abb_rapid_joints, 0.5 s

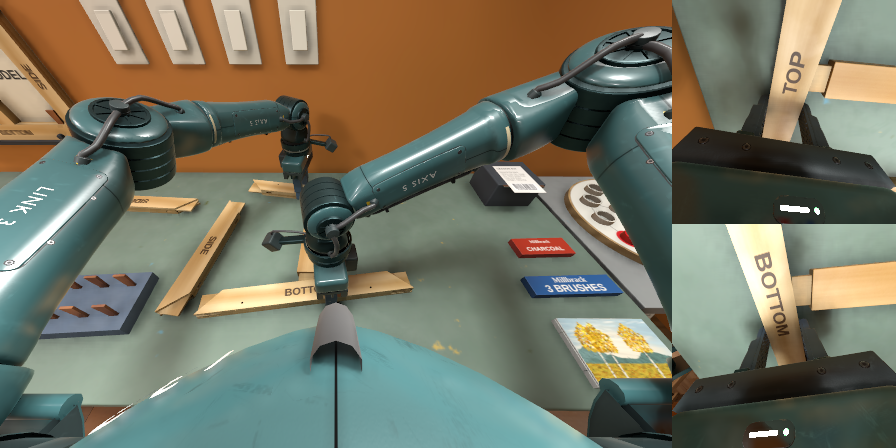R joints 106 10 -112 116 -83 67 5, 312 12 819, 0 0 -100, 99 12 0, 42. L joints 95 7 -115 44 -69 77 -65, 613 95 818, 0 0 -100, -99 16 0, 42. Torso joints 290. Base. Head 0 47. Camera 108 0 1218, 68 0 -73, 0 -100 0
T_ROB_R: MoveAbsJ [106.1,9.6,-111.5,115.7,-83.1,66.5,4.5], vmax, fine, tool0;
T_ROB_R: g_MoveTo 41.7;
T_ROB_L: MoveAbsJ [95.2,6.5,-114.7,44.4,-68.6,77.0,-65.2], vmax, fine, tool0;
T_ROB_L: g_MoveTo 41.7;
Set_torso [290.3];
Set_base [0.0,0.0,0.0];
Set_head [0.0,47.1];

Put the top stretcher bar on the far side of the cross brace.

T_ROB_R: MoveAbsJ [106.6,8.6,-112.3,114.9,-82.7,65.1,7.5], vmax, fine, tool0;
T_ROB_R: g_MoveTo 31.7;
T_ROB_L: MoveAbsJ [95.9,8.5,-115.0,47.6,-68.8,76.2,-61.7], vmax, fine, tool0;
T_ROB_L: g_MoveTo 31.7;
Set_torso [288.2];
Set_base [0.0,0.2,0.0];
